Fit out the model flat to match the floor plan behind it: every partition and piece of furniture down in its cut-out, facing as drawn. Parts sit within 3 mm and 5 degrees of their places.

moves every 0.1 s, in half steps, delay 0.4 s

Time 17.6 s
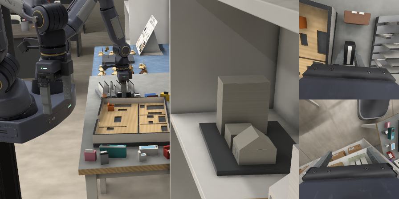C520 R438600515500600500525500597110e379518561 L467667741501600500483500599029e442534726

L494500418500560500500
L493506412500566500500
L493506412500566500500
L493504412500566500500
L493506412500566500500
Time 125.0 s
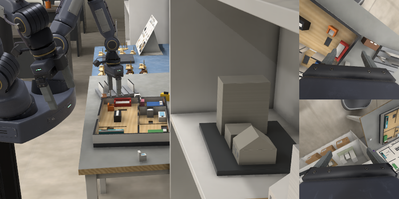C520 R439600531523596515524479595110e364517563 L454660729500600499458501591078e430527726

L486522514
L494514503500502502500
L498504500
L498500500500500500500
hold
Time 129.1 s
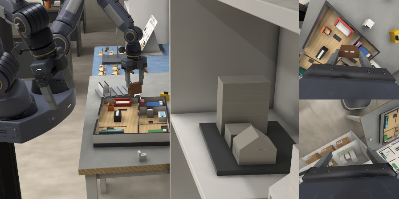C520 R439600531523596515524479595110e364517563 L485648708499600500584500554059e435531728

L537520467500532498500
L519520483500516498500e527528502
L507516495500506500500
L498510500
hold
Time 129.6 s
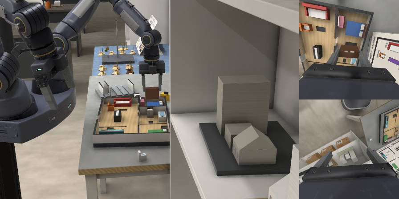C520 R439600531523596515524479595110e364517563 L504651693500600500600500504059e453543726

L498498500
hold
hold
L498504500
L498512500
L498534502500500498500
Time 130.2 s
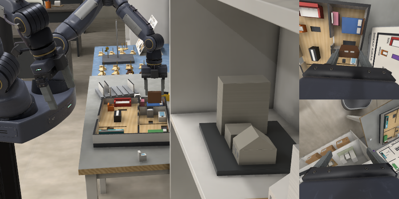C520 R439600531523596515524479595110e364517563 L505653692500600500600500501059e455545726

L498550502
L498548500
L498536500
L498522500
L498516500
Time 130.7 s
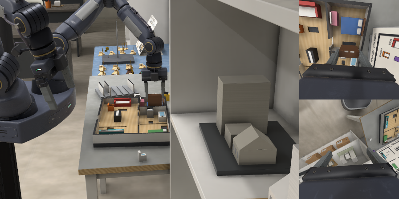C520 R439600531523596515524479595110e364517563 L505660692500600500600500501059e458548726

L498512500
L498510500
L498506500
hold
hold
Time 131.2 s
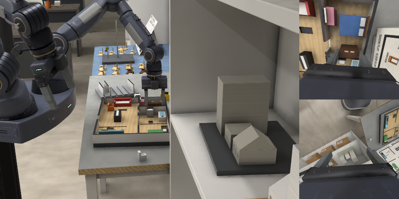C520 R439600531523596515524479595110e364517563 L505666692500600500600500501059e461552726

hold
L500500500
L500504500500500500514
L498502500500500500511
L498502500
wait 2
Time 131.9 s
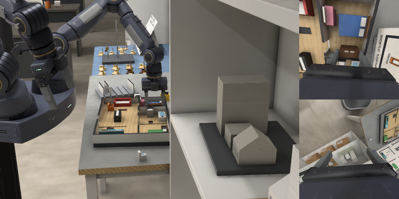C520 R439600531523596515524479595110e364517563 L505668692500600500600500501059e461553726

hold
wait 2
L498498500
L498486500
L498470502
L499456508500502500500
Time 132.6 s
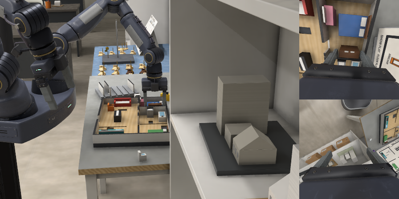C520 R439600531523596515524479595110e364517563 L505668692500600500600500501070e462553726

L503446520500504500508
L509458543500508500500
L515472566500512500500
L521492592500516500500
L526504605500520500500
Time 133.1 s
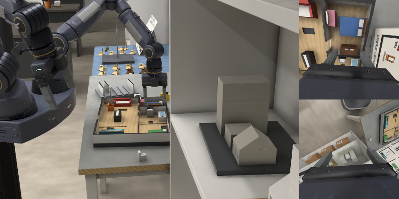C520 R439600531523596515524479595110e364517563 L505661693500600500600500500070e459550726

L527512611500522500500e488536549
L529512613500522500500
L527510613500522500500
L526510609500522500500
L526512605500520498500
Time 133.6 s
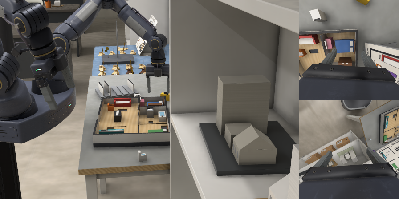C520 R439600531523596515524479595110e364517563 L511658717500600500599500485078e452552737

L525516601500518498500
L519522580500516500500
L513526553502512500500
L507524527
L502518510
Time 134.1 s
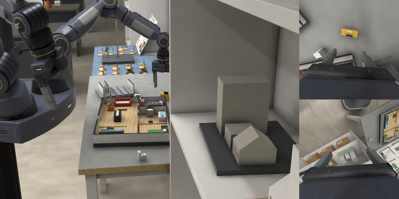C520 R439600531523596515524479595110e364517563 L519662746500600499594500467078e451563746

hold
L500502500
hold
hold
hold
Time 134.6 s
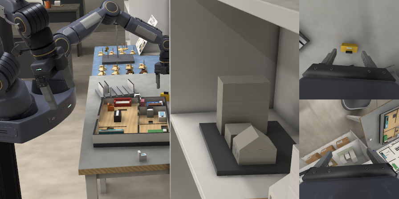C520 R439600531523596515524479595110e364517563 L521667753500600500592500462078e453570748

hold
L498496498
hold
hold
L498498498
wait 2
L498500500
L498504498
L498516498
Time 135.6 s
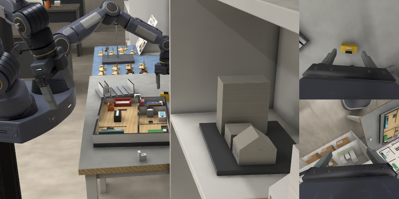C520 R439600531523596515524479595110e364517563 L521667753500600500592500462078e453569748

L496526499
L496534501500502500500
L498536500
L498528500
L498518498500500500460
L498508498500500500460
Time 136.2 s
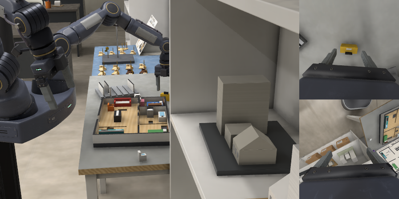C520 R439600531523596515524479595110e364517563 L521671753500600500592500462078e454573748

L500502498500500500460e499510504
hold
L498498500500500500460
L498498500500500500490
L498496498500500500490
